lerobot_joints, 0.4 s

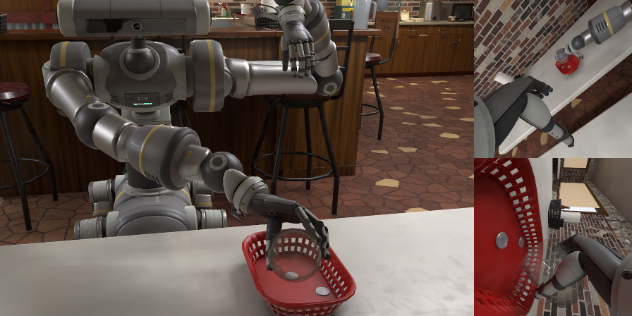R joints 131 -15 -93 39 35 -20 1, 938 242 815, 80 0 -60, 19 95 25, 72, tips 12 -4 105, 17 84 106, 3 76 106, -11 78 103, -24 75 92. L joints 25 82 87 135 106 -111 40, 480 356 1036, 0 0 -100, -100 0 0, 81, tips 13 10 103, 18 -89 104, 3 -89 105, -11 -90 102, -24 -88 86. Torso joints 31. Camera 1521 44 1191, -93 16 -33, 17 99 0
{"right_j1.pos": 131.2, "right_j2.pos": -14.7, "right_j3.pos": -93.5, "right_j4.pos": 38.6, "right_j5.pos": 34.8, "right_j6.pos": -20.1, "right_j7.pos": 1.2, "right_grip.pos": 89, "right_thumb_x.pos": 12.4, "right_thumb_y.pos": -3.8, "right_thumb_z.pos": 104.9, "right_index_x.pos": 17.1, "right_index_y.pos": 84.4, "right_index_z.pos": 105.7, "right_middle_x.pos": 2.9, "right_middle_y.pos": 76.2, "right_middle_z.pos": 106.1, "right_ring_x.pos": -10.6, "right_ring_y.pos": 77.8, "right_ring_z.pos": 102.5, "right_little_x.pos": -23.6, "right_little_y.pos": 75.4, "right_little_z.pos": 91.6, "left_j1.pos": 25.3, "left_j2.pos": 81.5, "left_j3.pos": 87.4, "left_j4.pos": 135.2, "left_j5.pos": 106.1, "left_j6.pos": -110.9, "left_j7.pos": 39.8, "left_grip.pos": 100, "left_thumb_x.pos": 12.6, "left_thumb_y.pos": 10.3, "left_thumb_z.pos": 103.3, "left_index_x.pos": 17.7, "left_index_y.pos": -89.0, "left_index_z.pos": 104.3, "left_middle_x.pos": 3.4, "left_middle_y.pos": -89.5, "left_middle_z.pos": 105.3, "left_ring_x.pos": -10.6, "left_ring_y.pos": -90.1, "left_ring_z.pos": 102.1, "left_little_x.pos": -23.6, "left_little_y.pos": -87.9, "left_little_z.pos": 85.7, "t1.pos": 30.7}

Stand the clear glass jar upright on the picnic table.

{"right_j1.pos": 132.4, "right_j2.pos": -14.6, "right_j3.pos": -90.9, "right_j4.pos": 35.7, "right_j5.pos": 54.4, "right_j6.pos": -20.1, "right_j7.pos": -4.9, "right_grip.pos": 70, "right_thumb_x.pos": 12.6, "right_thumb_y.pos": 34.3, "right_thumb_z.pos": 103.9, "right_index_x.pos": 16.9, "right_index_y.pos": 65.4, "right_index_z.pos": 108.4, "right_middle_x.pos": 3.2, "right_middle_y.pos": 60.3, "right_middle_z.pos": 103.8, "right_ring_x.pos": -10.0, "right_ring_y.pos": 72.0, "right_ring_z.pos": 102.6, "right_little_x.pos": -23.6, "right_little_y.pos": 75.4, "right_little_z.pos": 91.9, "left_j1.pos": 25.3, "left_j2.pos": 81.5, "left_j3.pos": 87.4, "left_j4.pos": 135.2, "left_j5.pos": 106.1, "left_j6.pos": -110.9, "left_j7.pos": 39.8, "left_grip.pos": 100, "left_thumb_x.pos": 12.6, "left_thumb_y.pos": 10.3, "left_thumb_z.pos": 103.3, "left_index_x.pos": 17.7, "left_index_y.pos": -89.0, "left_index_z.pos": 104.3, "left_middle_x.pos": 3.4, "left_middle_y.pos": -89.5, "left_middle_z.pos": 105.3, "left_ring_x.pos": -10.6, "left_ring_y.pos": -90.1, "left_ring_z.pos": 102.1, "left_little_x.pos": -23.6, "left_little_y.pos": -87.9, "left_little_z.pos": 85.7, "t1.pos": 30.8}
